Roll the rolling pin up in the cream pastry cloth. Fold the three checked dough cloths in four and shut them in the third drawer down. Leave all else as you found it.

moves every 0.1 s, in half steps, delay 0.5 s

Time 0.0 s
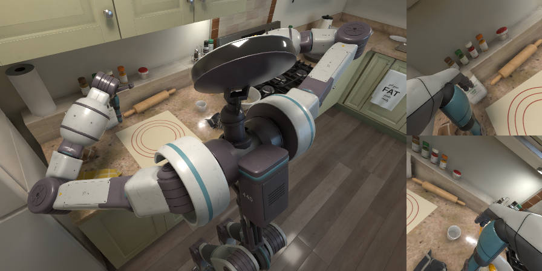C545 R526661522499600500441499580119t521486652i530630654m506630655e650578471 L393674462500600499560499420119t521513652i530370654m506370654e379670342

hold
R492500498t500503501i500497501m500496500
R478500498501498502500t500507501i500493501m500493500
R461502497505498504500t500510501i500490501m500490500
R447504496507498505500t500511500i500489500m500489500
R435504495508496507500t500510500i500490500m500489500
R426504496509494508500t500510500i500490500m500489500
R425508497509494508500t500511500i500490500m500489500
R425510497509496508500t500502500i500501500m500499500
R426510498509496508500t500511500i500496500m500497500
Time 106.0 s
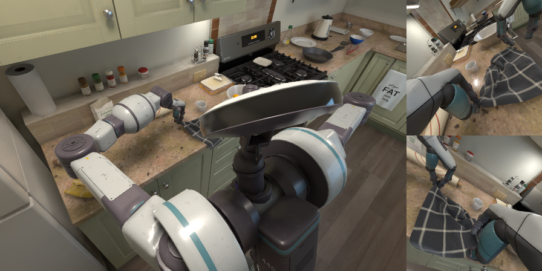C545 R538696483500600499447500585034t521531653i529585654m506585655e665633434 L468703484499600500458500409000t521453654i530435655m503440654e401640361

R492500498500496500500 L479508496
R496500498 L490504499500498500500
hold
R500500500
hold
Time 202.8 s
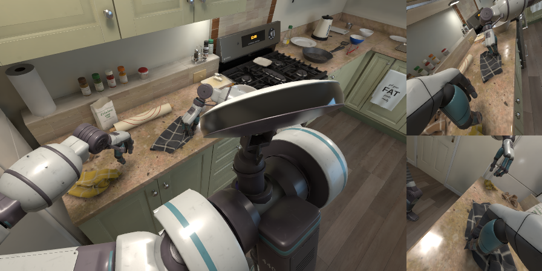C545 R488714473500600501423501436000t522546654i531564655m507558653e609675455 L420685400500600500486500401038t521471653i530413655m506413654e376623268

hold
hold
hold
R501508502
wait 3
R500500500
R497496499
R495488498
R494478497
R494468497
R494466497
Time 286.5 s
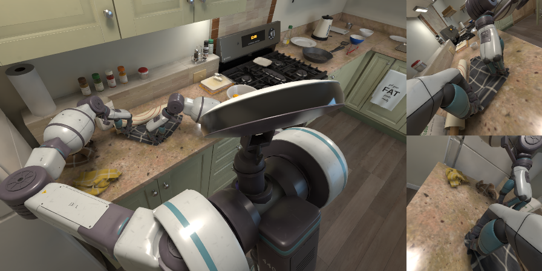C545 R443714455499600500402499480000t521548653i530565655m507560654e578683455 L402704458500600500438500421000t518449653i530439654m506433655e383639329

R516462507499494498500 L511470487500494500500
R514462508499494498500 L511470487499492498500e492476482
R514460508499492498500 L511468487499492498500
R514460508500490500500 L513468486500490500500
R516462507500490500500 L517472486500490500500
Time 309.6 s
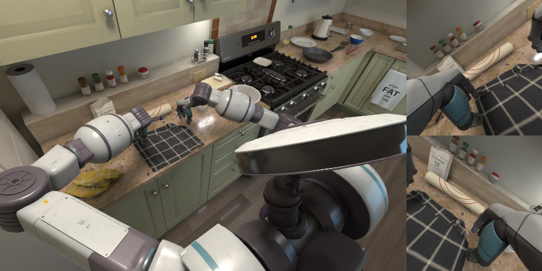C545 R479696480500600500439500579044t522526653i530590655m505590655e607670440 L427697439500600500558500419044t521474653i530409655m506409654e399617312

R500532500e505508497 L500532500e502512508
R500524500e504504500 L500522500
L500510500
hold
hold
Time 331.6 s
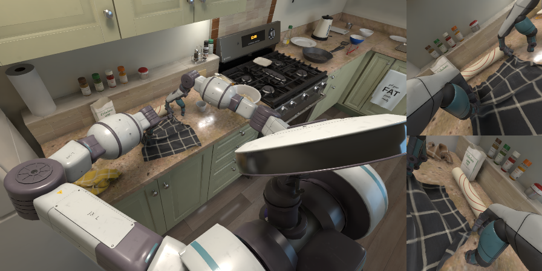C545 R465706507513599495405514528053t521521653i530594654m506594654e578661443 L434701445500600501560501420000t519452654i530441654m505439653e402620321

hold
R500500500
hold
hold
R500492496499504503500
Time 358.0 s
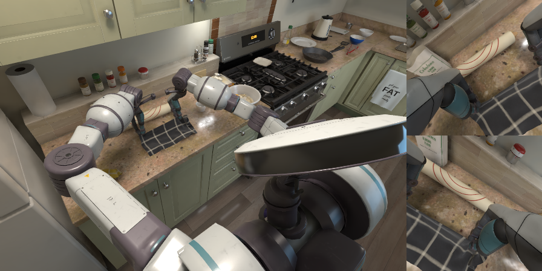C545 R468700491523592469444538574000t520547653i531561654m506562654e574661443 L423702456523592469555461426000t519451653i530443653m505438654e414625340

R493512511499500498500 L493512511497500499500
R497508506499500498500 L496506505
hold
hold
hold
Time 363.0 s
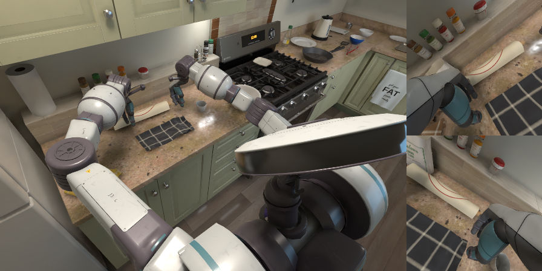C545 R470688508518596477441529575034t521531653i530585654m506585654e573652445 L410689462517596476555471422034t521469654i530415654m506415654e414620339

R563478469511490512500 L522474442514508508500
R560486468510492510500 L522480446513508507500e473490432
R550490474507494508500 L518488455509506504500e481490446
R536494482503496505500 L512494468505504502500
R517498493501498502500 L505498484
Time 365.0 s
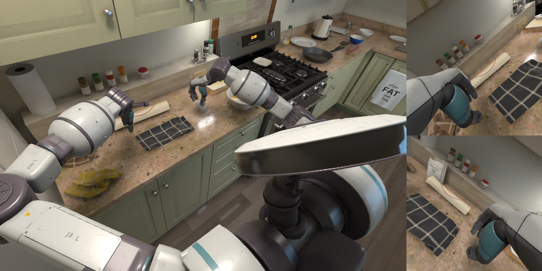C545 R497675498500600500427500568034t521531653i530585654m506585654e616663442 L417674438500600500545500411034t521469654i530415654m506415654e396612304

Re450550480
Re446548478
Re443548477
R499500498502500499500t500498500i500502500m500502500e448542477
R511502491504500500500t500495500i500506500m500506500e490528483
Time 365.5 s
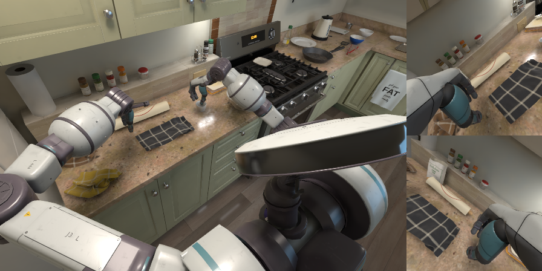C545 R497675498499600500427500568034t521531653i530585654m506585654e609675438 L417675438500600500545500411034t521469654i530415654m506415654e396612304

R525500483506502503500t500491500i500509500m500509500e532520487
R546504472511504507500t500491500i500509500m500509500
R561508461514504513500
R570510453516504516500
R575516450516506516500
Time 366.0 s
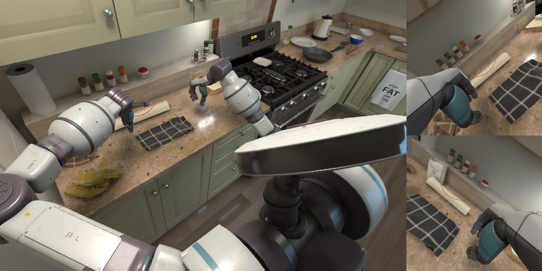C545 R498675497498600500427498568037t521529653i530587654m506587654e595689431 L416675438500600500545500411034t521469654i530415654m506415654e396612303

R577522449516506516500
R578522451517506518500
R577526454517504518500
R576528455517504518500e586556392
R576530455519504517500e544582367
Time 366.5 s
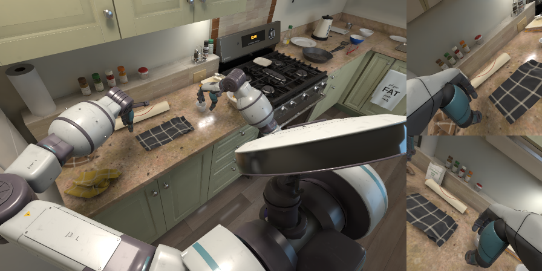C545 R511676490489599512431483570055t521520653i530596654m506596654e612697425 L417675438500600500545500411034t521469654i530415654m506415654e396612304

R576534452522506518500e514598345
R576542452522506518500e522584336
R577546454521506516500e542556334
R578548456522506518500e550536329
R578556458522504518500e550522325
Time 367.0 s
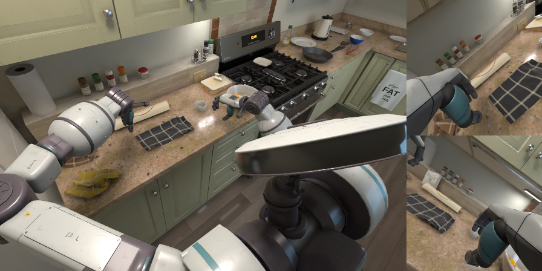C545 R533683477472591531439459568055t521520653i530596654m506596654e639715395 L417674438500600500545500411034t521469654i530415654m506415654e396612303

R573562466522504519500e560500338
R566562474522506519500e561482355
R557566486518508520500
R548566500510510522500
R543572510499512523500
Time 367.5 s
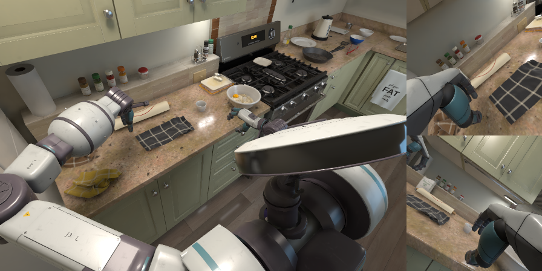C545 R552694466461578549451437560055t521520653i530596654m506596654e649729351 L417675438500600500545500411034t521469654i530415654m506415654e396612304

R541578516493512525500
R539582517490514524500
R539586517488514523500
R538588515488514523500
R538590518489514525500
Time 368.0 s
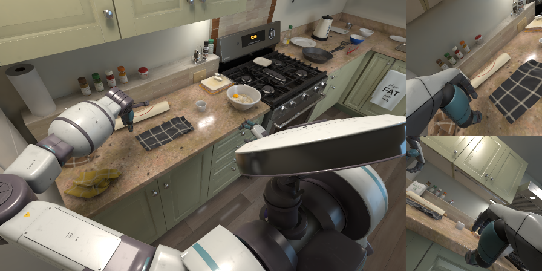C545 R566707463453564561466423554055t521520653i530596654m506596654e659726327 L417674438500600500545500411034t521469654i530415654m506415654e396612303

R536594519489514525500
R536594519488514523500
R533592518488512523500
R532590516488512523500
R530588517489514522500
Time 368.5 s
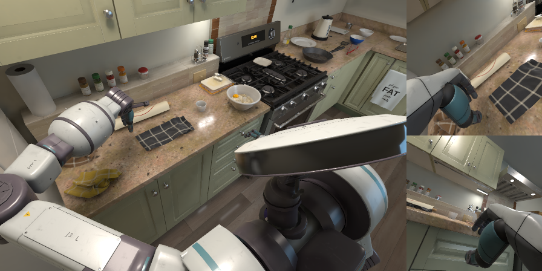C545 R576731467445558561492424565055t521520653i530596654m506596654e660724317 L417675438500600500545500411034t521469654i530415654m506415654e396612304

R526586517488514523500
R522582515489514525500e486512520
R522576515487516526500e480514518
R520574514487516526500e473518513
R520574514487516526500
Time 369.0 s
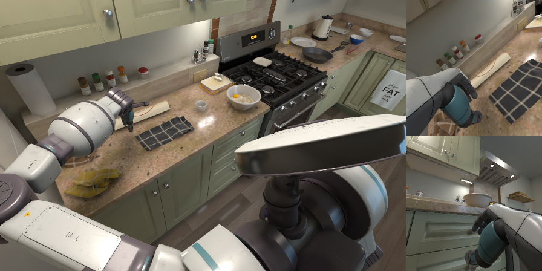C545 R584752471440552561513431571055t521520653i530596654m506596654e663722320 L417675438500600500545500411034t521469654i530415654m506415654e396612304

R519574512487516526500
R519572512485514527500
R517570513485514527500
R518570511485516527500
R515570510487516526500
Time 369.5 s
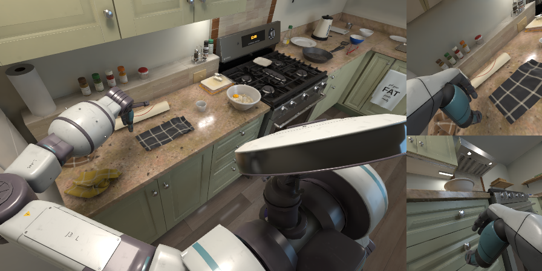C545 R590772476437544564538445575055t521520653i530596654m506596654e661724326 L417674438500600500545500411034t521469654i530415654m506415654e396612304

R514570508487516526500
R513566511487516526500
R512566509485516527500
R511562507487514526500
R507554505488514523500
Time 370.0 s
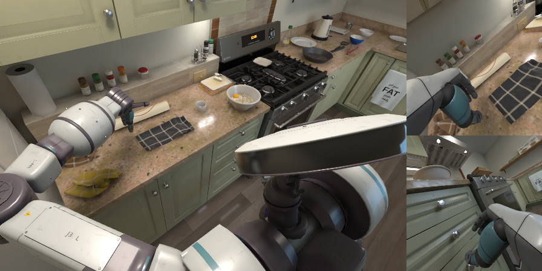C545 R594793479435535568560469573055t521520653i530596654m506596654e652730332 L417675438500600500545500411034t521469654i530415654m506415654e396612304

R507542505489512518500
R504532502492508514500
R505520502495504507500
hold
hold
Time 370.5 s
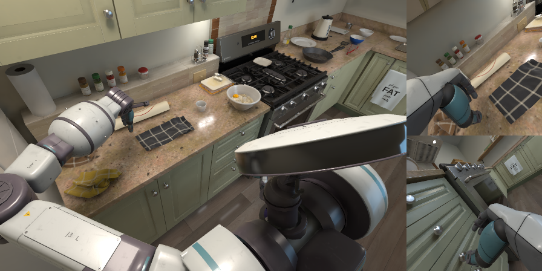C545 R597808481437527573574492567055t521520653i530596654m506596654e643734338 L417675438500600500545500411034t521469654i530415654m506415654e396612304

hold
hold
hold
hold
R500498500
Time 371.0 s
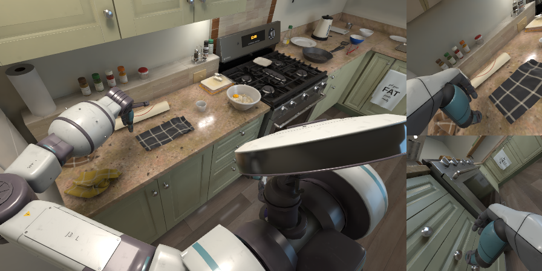C545 R598813482438525574577500564055t521520653i530596654m506596654e640735339 L417675438500600500545500411034t521469654i530415654m506415654e396612304

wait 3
R494504506
R486508515
R478512526
R472516532
R466520538
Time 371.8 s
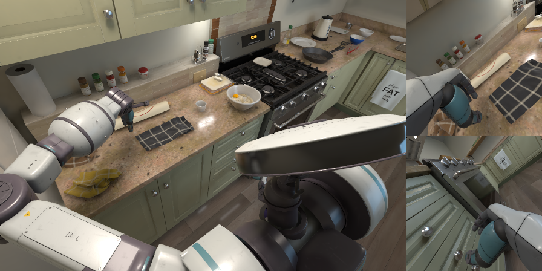C545 R598813482438526574577500564055t521520653i530596654m506596654e640735339 L417675438500600500545500411034t521469654i530415654m506415654e396612304

R464522541
R462522542
R465522543
R464522539
R470518536
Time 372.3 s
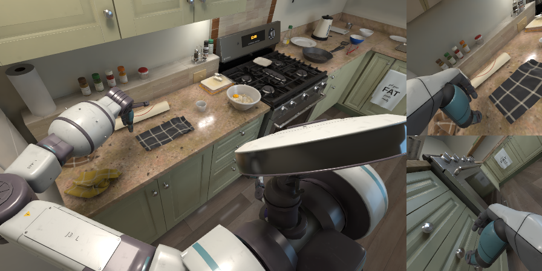C545 R592816488438525574577500564055t521520653i530596654m506596654e634736347 L417675438500600500545500411034t521469654i530415654m506415654e396612304

R476514527
R484510521
R492506509
hold
hold
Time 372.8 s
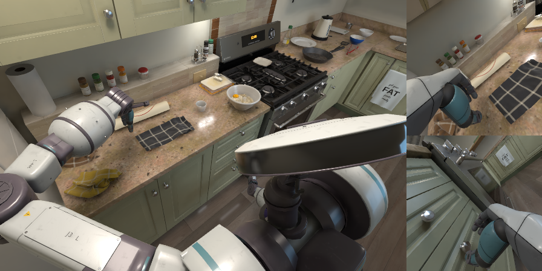C545 R583821498438525574576500565055t521520653i530596654m506596654e623737361 L417675438500600500545500411034t521469654i530415654m506415654e396612304

R500500500
hold
R497502502
R496502505
R493500508
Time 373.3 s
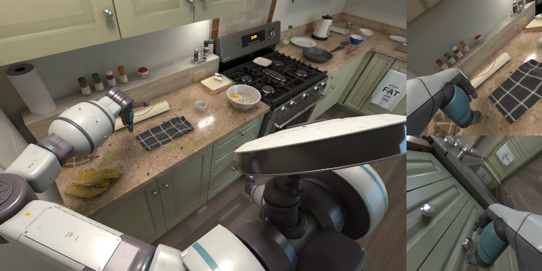C545 R580823501438526574576500564055t521520653i530596654m506596654e619737365 L417675438500600500545500411034t521469654i530415654m506415654e396612304

R493500508
R492500509
R493502508
R492502509
R492502509
R492500509
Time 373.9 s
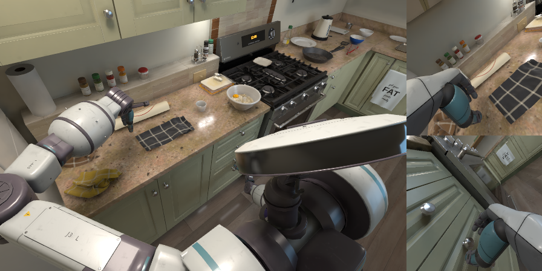C545 R579823502438525574576500564055t521520653i530596654m506596654e618736367 L417675438500600500545500411034t521469654i530415654m506415654e396612304

R493500508
R493502508
R492502509500502500500
R492502509
R492500509
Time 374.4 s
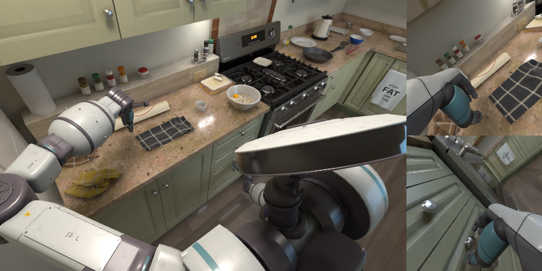C545 R577823505438526574576500564055t521520653i530596654m506596654e615736370 L417675438500600500545500411034t521469654i530415654m506415654e396612304

R495500507
R496502505
hold
hold
Rt500503500
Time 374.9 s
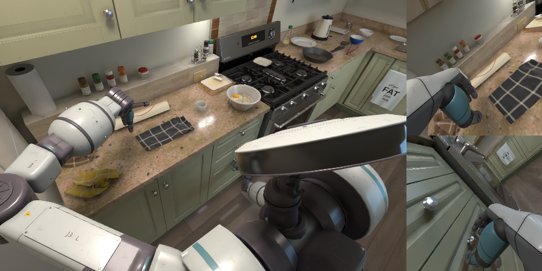C545 R575824507438525574577500564055t521520653i530596654m506596654e612735373 L417675438500600500545500411034t521469654i530415654m506415654e396612304

Rt500506500i500496500m500496500
R502498499t500506500i500495500
Rt500505500m500496500
R502500499t500504500i500496500m500496500
Rt500503500i500496500m500496500
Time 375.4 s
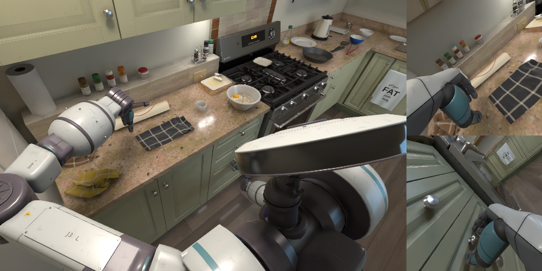C545 R575824508438526574577500564055t521521653i530596654m506596654e611735374 L417675438500600500545500411034t521469654i530415654m506415654e396612304

Rt500503500i500496500m500496500
Rt500503500i500496500m500496500
Rt500504500i500496500m500496500
Rt500504500i500496500m500496500
Rt500504500i500496500m500496500
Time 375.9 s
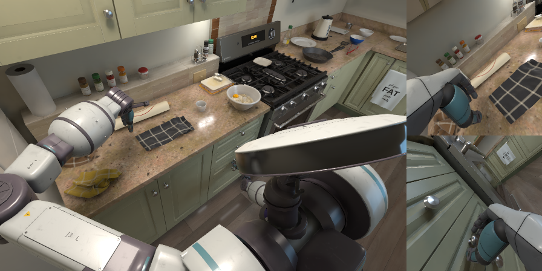C545 R575824508438526574577500564041t522528653i530589654m506590654e611735373 L417675438500600500545500411034t521469654i530415654m506415654e396612304

Rt500499500i500496500m500496500
Ri500496500m500496500
Ri500496500m500496500
Ri500496500m500496500
Ri500501500m500496500
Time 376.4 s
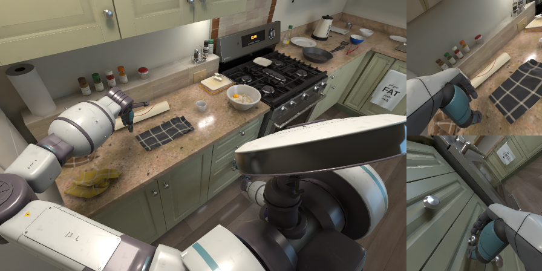C545 R575824508438526574577500564031t522532653i530583654m506584654e611735373 L417675438500600500545500411034t521469654i530415654m506415654e396612304

Rt500504500i500499500m499500500
Rt501517496i500490497m500496498
Rt502527493i500483495m500493497
Rt502524493
R503500498t502525492i499484494m501492497
R504500495t502529490i499482493m501491496
R507500492t503532489i499480493m501490496
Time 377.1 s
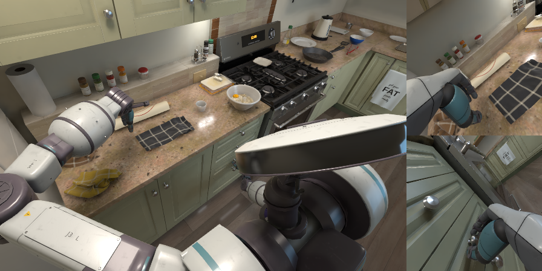C545 R575824508438526574577500564026t522532653i530579655m505579654e611735373 L417675438500600500545500411034t521469654i530415654m506415654e396612304

R511500487
R515500482
R521500477t503531488
R525500472
R528500468
R530500467
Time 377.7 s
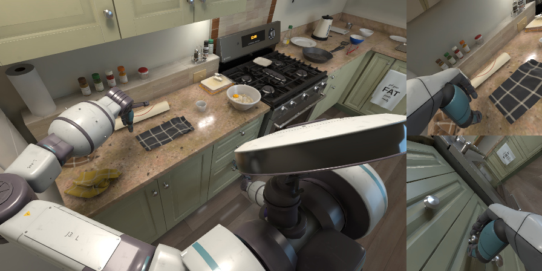C545 R575824507438526574577500564022t522535653i531577654m506579654e612735372 L417675438500600500545500411034t521469654i530415654m506415654e396612303

R528500468
R527500471
R527500471
R528500468
R528500468500498500500
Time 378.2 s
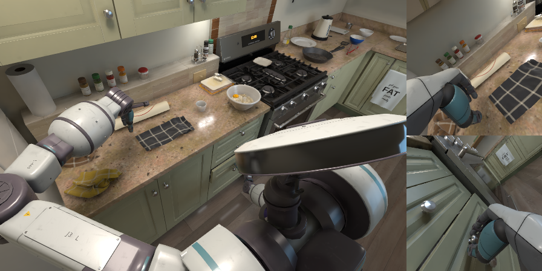C545 R579824502439526575577500564022t522535653i531577654m506579654e616736368 L417675438500600500545500411034t521469654i530415654m506415654e396612304

R528500468
R526500469
R526500469
R526500469
R528500468
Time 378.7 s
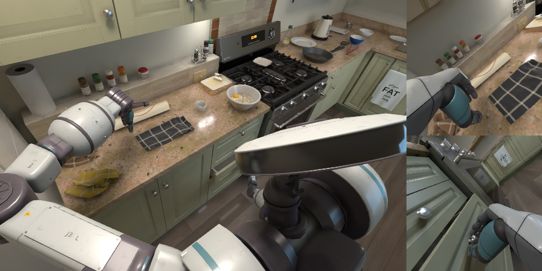C545 R585824495439526575577500563022t522535652i531577654m506579654e622737360 L417675438500600500545500411034t521469654i530415654m506415654e396612304

R528500468
R527500466
R525500467
R526500469
R526500469
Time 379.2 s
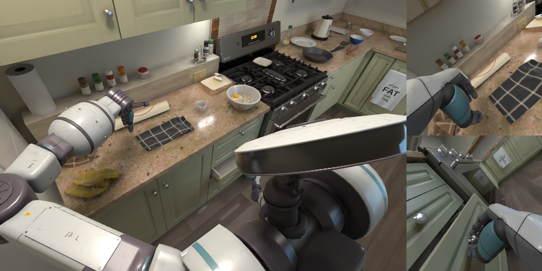C545 R592824487438526575577500564022t522535653i531577654m506579654e630737351 L417675438500600500545500411034t521469654i530415654m506415654e396612304

R525500467
R527500466
R525500467
R525500467
R525500467
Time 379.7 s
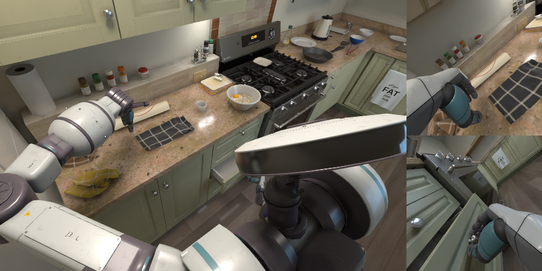C545 R597824481439526575577500564022t522535652i531577654m506579654e634736346 L417675438500600500545500411034t521469654i530415654m506415654e396612304

R525500467
R525500467
R525500467
R518500476
hold
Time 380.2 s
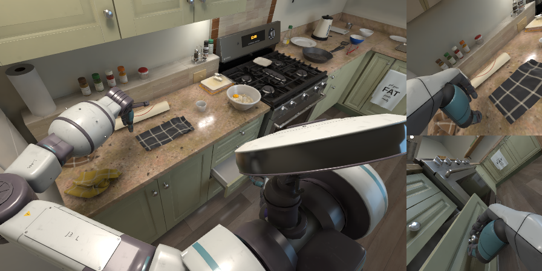C545 R603824474439525575577500563022t522536652i531577654m506579654e640735340 L417675438500600500545500411034t521469654i530415654m506415654e396612304

R502500496
hold
hold
R503500494
R506500490
